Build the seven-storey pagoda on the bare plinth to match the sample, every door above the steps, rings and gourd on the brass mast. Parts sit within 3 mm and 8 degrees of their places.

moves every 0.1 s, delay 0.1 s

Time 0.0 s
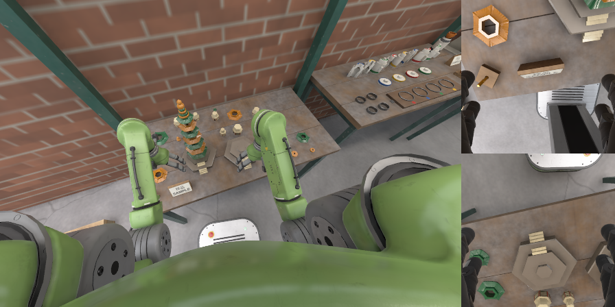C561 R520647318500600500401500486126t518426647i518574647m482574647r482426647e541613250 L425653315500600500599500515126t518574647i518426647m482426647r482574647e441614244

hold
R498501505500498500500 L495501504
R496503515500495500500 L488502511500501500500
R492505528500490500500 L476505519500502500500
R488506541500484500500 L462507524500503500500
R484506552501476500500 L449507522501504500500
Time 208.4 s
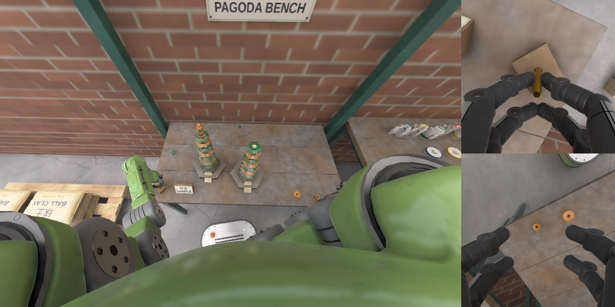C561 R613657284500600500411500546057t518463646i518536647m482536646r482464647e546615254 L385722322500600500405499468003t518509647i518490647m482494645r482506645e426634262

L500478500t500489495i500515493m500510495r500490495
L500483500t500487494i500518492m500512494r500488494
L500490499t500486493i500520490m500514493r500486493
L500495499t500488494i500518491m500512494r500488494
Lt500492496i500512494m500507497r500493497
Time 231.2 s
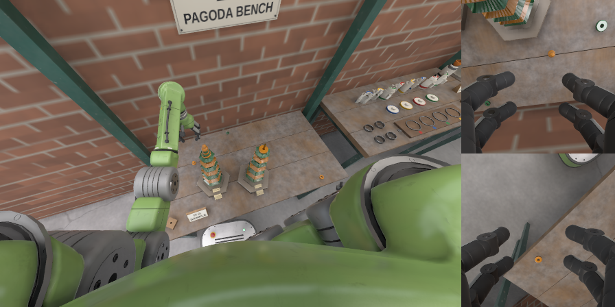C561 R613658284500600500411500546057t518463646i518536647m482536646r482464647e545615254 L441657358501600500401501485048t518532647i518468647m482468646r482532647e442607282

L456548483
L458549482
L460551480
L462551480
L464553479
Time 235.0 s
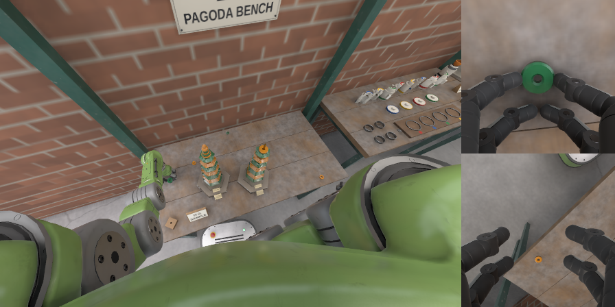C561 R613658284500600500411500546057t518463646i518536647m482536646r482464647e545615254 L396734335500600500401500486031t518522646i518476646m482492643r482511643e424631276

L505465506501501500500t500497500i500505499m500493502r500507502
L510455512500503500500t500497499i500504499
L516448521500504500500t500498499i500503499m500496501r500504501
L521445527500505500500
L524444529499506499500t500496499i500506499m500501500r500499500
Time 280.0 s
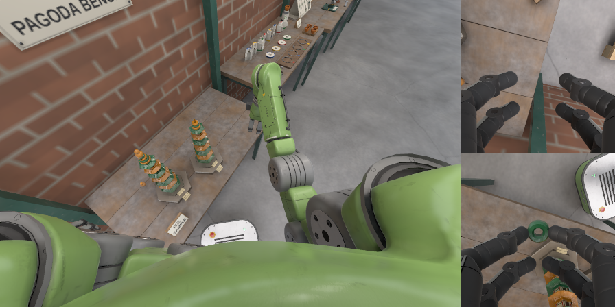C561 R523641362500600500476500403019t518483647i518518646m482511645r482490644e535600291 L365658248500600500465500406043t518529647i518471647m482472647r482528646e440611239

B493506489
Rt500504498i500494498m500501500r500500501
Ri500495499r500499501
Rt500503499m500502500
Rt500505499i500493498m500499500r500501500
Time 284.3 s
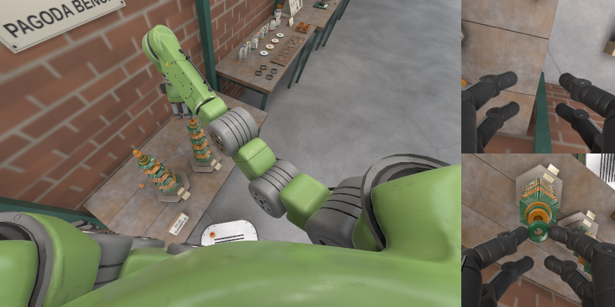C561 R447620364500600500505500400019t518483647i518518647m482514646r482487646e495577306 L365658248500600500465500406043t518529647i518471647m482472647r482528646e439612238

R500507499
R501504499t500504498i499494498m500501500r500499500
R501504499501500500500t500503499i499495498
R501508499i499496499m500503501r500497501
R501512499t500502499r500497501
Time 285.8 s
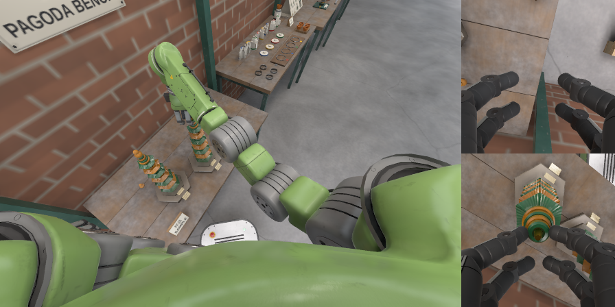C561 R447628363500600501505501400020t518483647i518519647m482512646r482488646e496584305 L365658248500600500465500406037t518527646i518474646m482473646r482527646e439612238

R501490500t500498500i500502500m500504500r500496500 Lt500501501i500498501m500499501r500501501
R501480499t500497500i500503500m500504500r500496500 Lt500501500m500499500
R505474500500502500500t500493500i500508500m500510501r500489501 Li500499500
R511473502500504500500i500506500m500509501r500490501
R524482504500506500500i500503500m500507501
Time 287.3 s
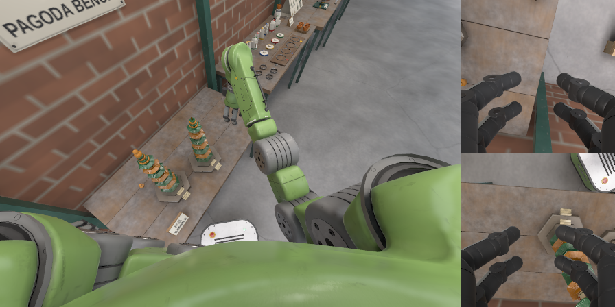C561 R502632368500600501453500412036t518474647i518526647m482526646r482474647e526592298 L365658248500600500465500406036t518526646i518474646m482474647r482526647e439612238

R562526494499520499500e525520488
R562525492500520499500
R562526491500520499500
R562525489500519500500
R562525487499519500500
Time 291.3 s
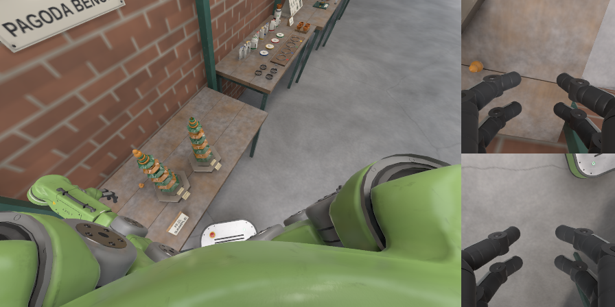C561 R613658284500600500402500522036t518474647i518526647m482526646r482474646e546616254 L353685286501600499465500406036t518526646i518474646m482474647r482526647e420619250

L507534555501500501500
L508533551
L508530545
L507524535
L505518524
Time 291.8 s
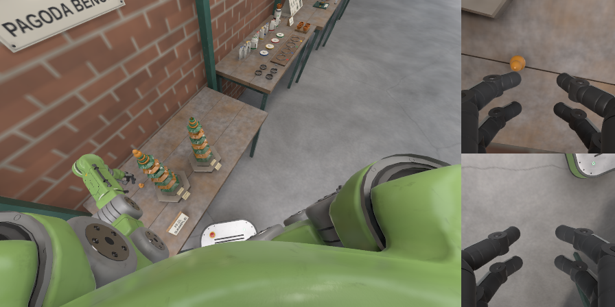C561 R613658284500600500402500522036t518474647i518526647m482526646r482474646e546616254 L356703314501600499465499406036t518526646i518474646m482474647r482526647e411621265

L503510512
Le501508501
Le502507498
hold
hold
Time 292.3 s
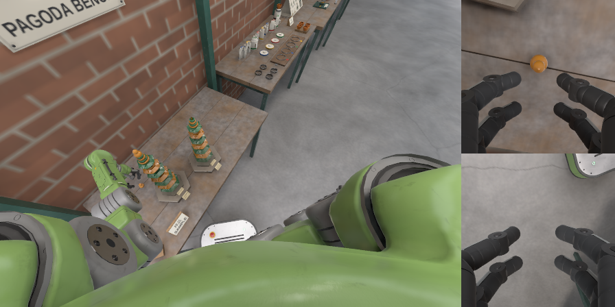C561 R613658284500600500402500522036t518474647i518526647m482526646r482474646e546616254 L357707320500600500465500407036t518526646i518474646m482474647r482526647e410621269

hold
hold
hold
R500501499
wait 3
L499508500
L499517500t500498500i500502500m500503500r500497500
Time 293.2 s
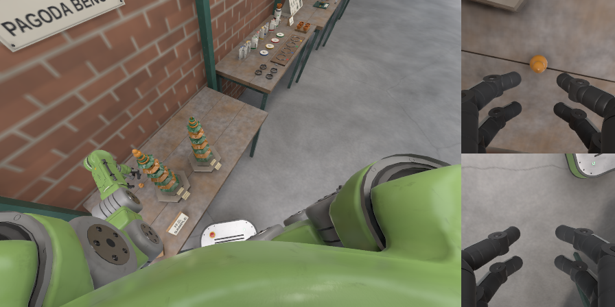C561 R613658284500600500402500522036t518474647i518526647m482526646r482474646e546616254 L357707320500600500465500406036t518526646i518474646m482474647r482526647e410622269

L500524499i500503499m500503499r500496499
L500526499t500495499i500508498m500508498r500491498
L500522499t500496500i500504500m500504500r500496500
L500515500t500492501i500507501m500508501r500492501
L500508500t500490501i500509501m500509501r500492501
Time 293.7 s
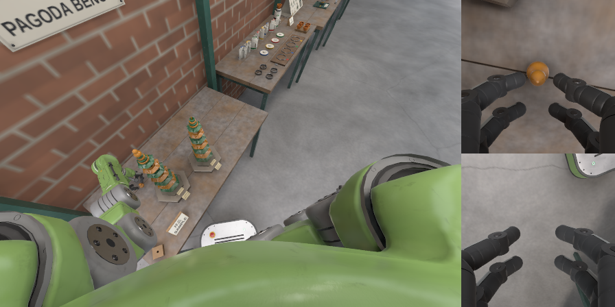C561 R613658284500600500402500522036t518474647i518526647m482526646r482474646e546616254 L357718320500600500465500406026t518522646i518480645m482480645r482519646e407623272

Lt500498499i500504499m500504499r500496499
Lt500493497i500511496m500510496r500489496
Lt500490496i500515494m500514494r500485494
Lt500489496
hold
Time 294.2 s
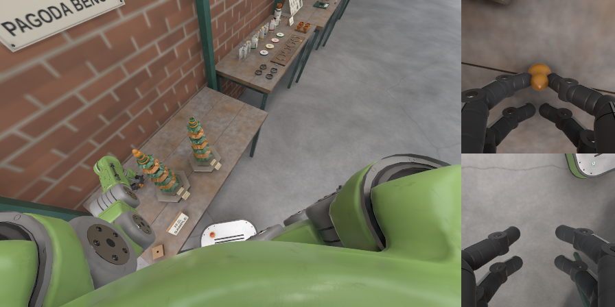C561 R613658284500600500402500522036t518474647i518526647m482526646r482474646e546616254 L357720320500600500465500407012t518514646i518487645m482493643r482506644e406623273

R500501500 Li500514495
Lt500491497
hold
hold
L500491499
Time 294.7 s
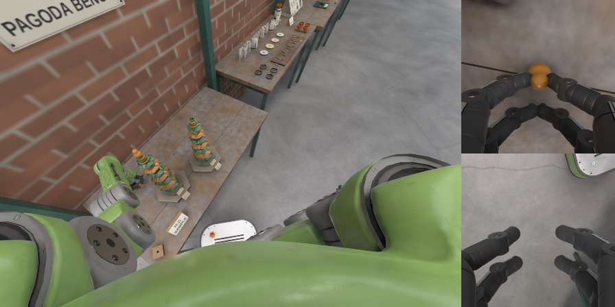C561 R613658284500600500402500522036t518474647i518526647m482526646r482474646e546616254 L357720320500600500465500407011t518514646i518487646m482493643r482505644e406623273

L500479499
L500465498
L500455496
L499446493
L500440492
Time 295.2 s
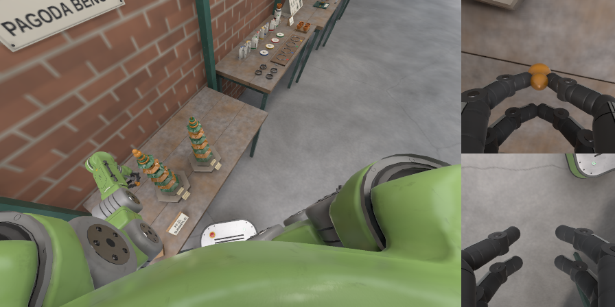C561 R613658284500600500402500522036t518474647i518526647m482526646r482474646e546616254 L357706319499600501465500406011t518514646i518487646m482493643r482505644e410622268

L501437494e506486493
L502437496
L505438501
L509439506
L513440514500500498500
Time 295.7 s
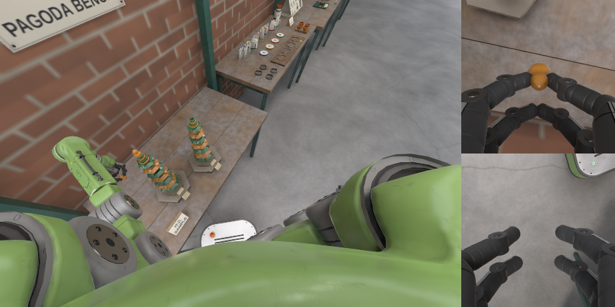C561 R613658284500600500402500522036t518474647i518526647m482526646r482474646e546616254 L358674317499600501465501406011t518514646i518487646m482493643r482505644e415614264

L517444521
L521448529
L525454535
L528460540
L529465544
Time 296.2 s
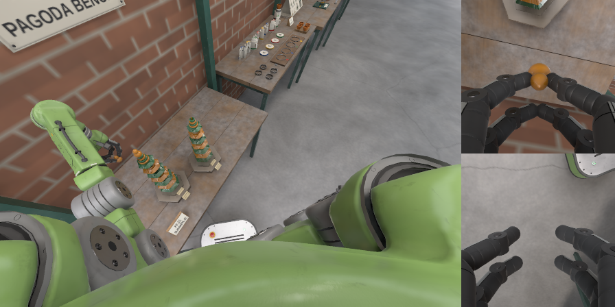C561 R613658284500600500402500522036t518474647i518526647m482526646r482474646e546616254 L368645330500600501465501406011t518514646i518487646m482493643r482505644e415598271

L531470546
L532473547e505478531
L533476548501501500500e505483534
L534478549e507483534
Re500499500 L534479548e508485536
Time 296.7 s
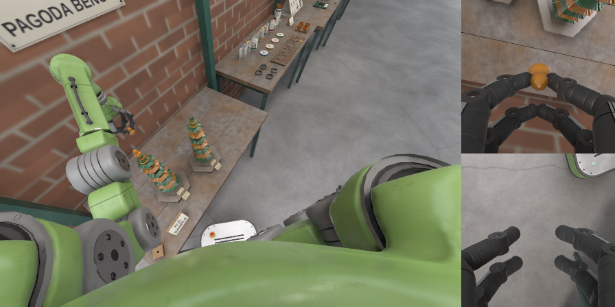C561 R613658284500600500402500522036t518474647i518526647m482526646r482474646e546616254 L384629355500600501464501407011t518514646i518487646m482493643r482505644e418585288

L534480547502500499500e509481535
L533481544e510478532
Re500499500 L530481539e510482530
L523484529e509486522
L516488519e507488514
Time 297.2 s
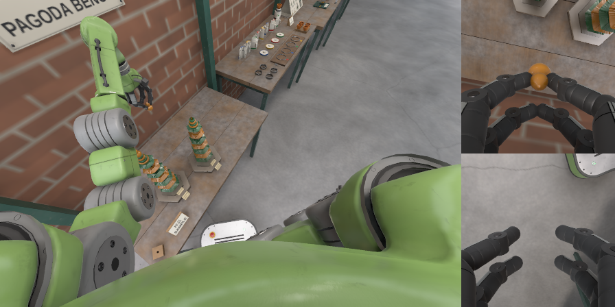C561 R613658284500600500402500522036t518474647i518526647m482526646r482474646e546615253 L402618379501600501464501407011t518514646i518487646m482493643r482505644e423573306

L508493509e504494506
hold
hold
hold
L500500499
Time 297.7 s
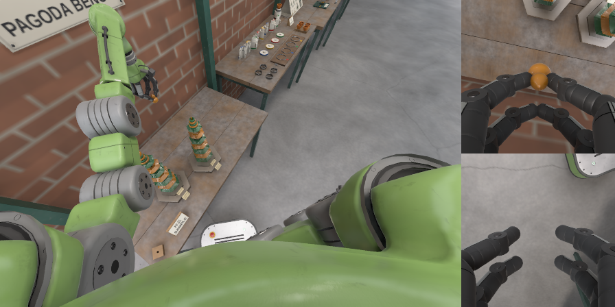C561 R613658284500600500402500522036t518474647i518526647m482526646r482474646e545615253 L407615385501600502464502407011t518514646i518487646m482493643r482505644e424570311

hold
B498497500
B493488500
B485476501
B477464501
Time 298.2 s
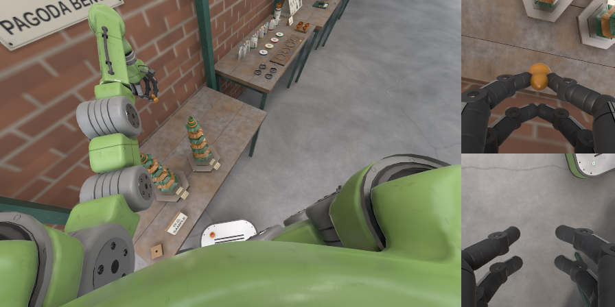C561 R614658284501600500402501522036t518474647i518526647m482526646r482474646e546615253 L407616384502600502464503407011t518514646i518487646m482493643r482505644e425570310

B471456501
B469451501
B469450501
B471454501
B475461501
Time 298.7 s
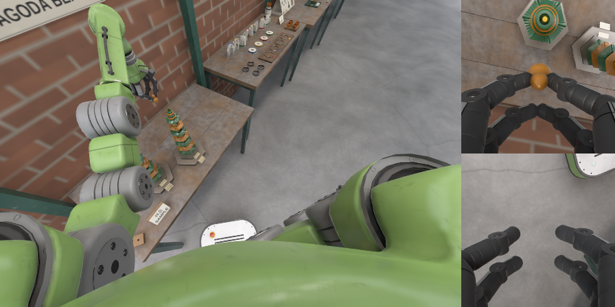C561 R613659284500600500402500522036t518474647i518526647m482526646r482474646e542615255 L406615385501600503464503407011t518514646i518487646m482493643r482505644e421570312

B481470501
B489482500
hold
hold
hold
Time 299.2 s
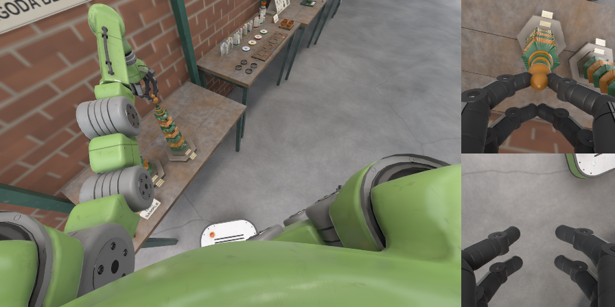C561 R612659285499600500402499522036t518474647i518526647m482526646r482474646e544615254 L406614385501600503464503407011t518514646i518487646m482493643r482505644e423570311

hold
hold
hold
hold
hold
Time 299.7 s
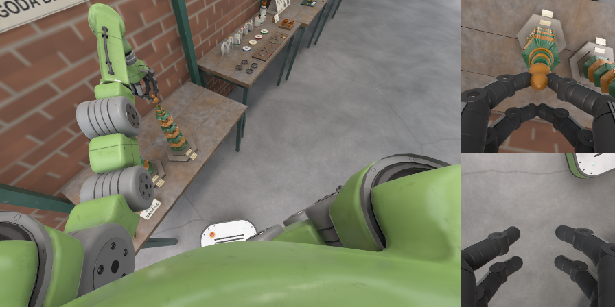C561 R613658284500600500402500522036t518474647i518526647m482526646r482474646e545615254 L406615385501600503464503407011t518514646i518487646m482493643r482505644e424570311

hold
hold
L500503498
L500507497501500500500
L499508498
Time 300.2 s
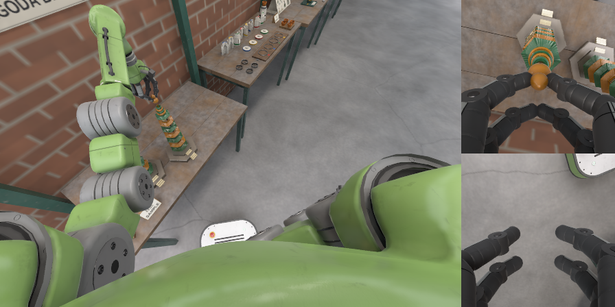C561 R613658284500600500402500522036t518474647i518526647m482526646r482474646e545615253 L406616385501600503464503407011t518514646i518487646m482493643r482505644e424571310

L499508499
L499507499
L500507498
L500505498
L501505499
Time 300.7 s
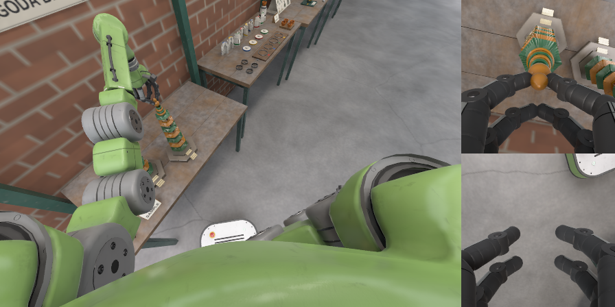C561 R613658284500600500402500522036t518474647i518526647m482526646r482474646e546615253 L406620384501600503464503407011t518514646i518487646m482493643r482505644e424574310

L501505499
L500505499
hold
L500501498
hold
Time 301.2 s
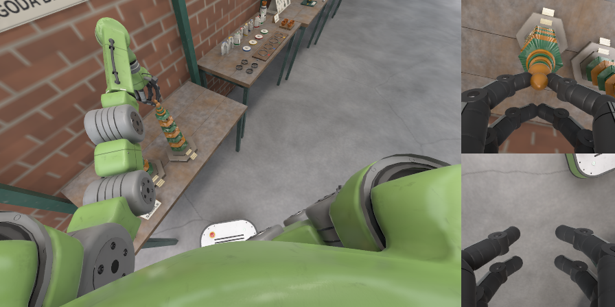C561 R613658284500600500402500522036t518474647i518526647m482526646r482474646e545615253 L406622384501600503464503407011t518514646i518487646m482493643r482505644e424576310

hold
hold
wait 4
L500500498t500496498i500507497m500503499r500496498
Lt500500499i500501500m500501500r500499500
Lt500501500i500499500m500499500r500501500
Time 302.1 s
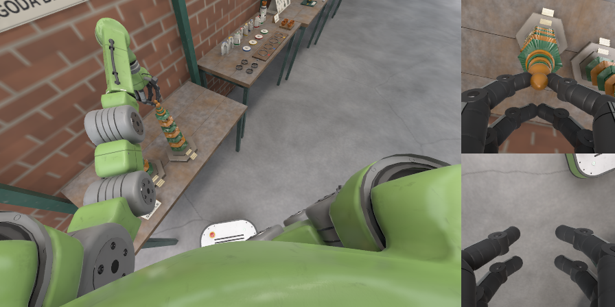C561 R613658284500600500402500522036t518474647i518526647m482526646r482474646e545615253 L406622384501600503464503407012t518515646i518487646m482493644r482506644e424576309

Lt500501500i500498500m500498500r500502500
L500499499t500502500i500498500m500498500r500502500
L500498499t500503500i500497500m500497500r500503500
L500489499t500508500i500492500m500489501r500513501
L501480499t500502500i500497500m500493502r500508502
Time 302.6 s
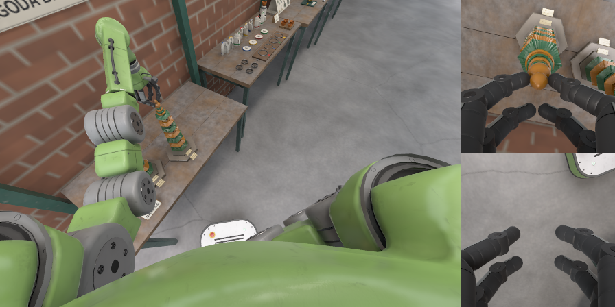C561 R613658284500600500402500522036t518474647i518526647m482526646r482474646e545615253 L406621384501600503464503407019t518518646i518483646m482490644r482509644e424576309

L503475498t500506500i500493500m500489502r500512502
L508476497500499500500t500506500i500492500m500489501r500511501e504487500
L522483494499497500500m500490501r500510501e511496499
L537491492499495500500
L551502489498492501500e527508490
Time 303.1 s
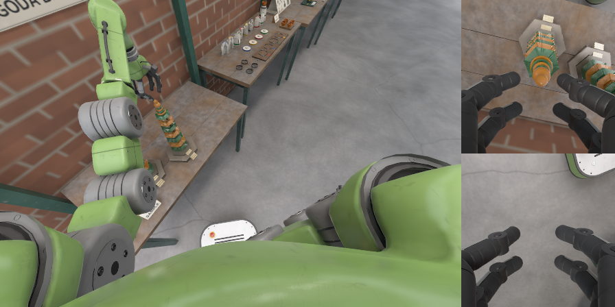C561 R613658284500600500402500522036t518474647i518526647m482526646r482474646e546615253 L413610383501600503467503406038t518527646i518473646m482474646r482526646e427569309

L560511486498491501500e531513488
Re500499500 L560518487498491500500e530516488
L555520488498492499500
L543517491498494499500
L529512494
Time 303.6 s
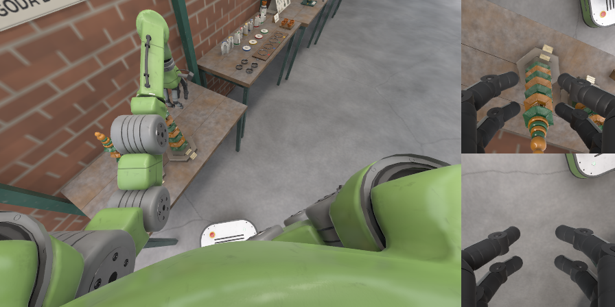C561 R613658284500600500402500522036t518474647i518526647m482526646r482474646e545615254 L442617377500600501482501402040t518527646i518472646m482473646r482527647e441575303

L514506496500499500500
L504503498
L501500499
L500500499
hold
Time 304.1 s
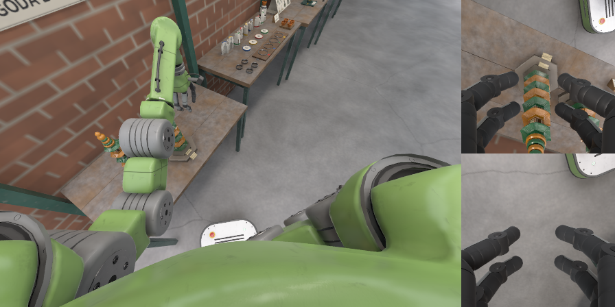C561 R613658284500600500402500522036t518474647i518526647m482526646r482474646e545615253 L448619376500600500483500401040t518527646i518472646m482473646r482527647e445577302

hold
hold
hold
hold
hold
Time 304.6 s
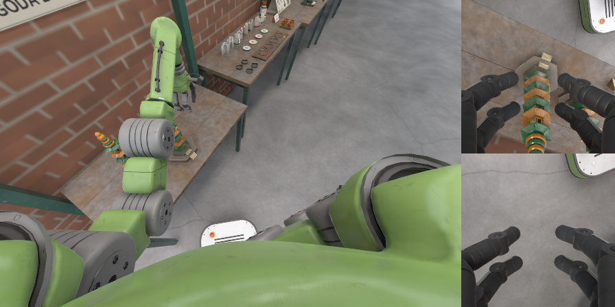C561 R613658284500600500402500522036t518474647i518526647m482526646r482474646e545615253 L448619376500600500483500401040t518527646i518472646m482473646r482527647e445577302

done
